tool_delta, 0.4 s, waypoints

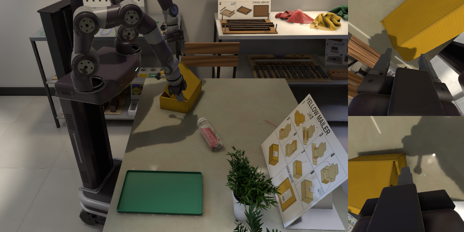R 10 772 1270, 19 94 27, -29 31 -91, 0. L -8 647 1525, 10 99 -14, -90 3 -44, 70. Base. Camera 1628, -2 57 82, 100 3 0

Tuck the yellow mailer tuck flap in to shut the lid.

R500500500 L548550515506494564500 B500500500
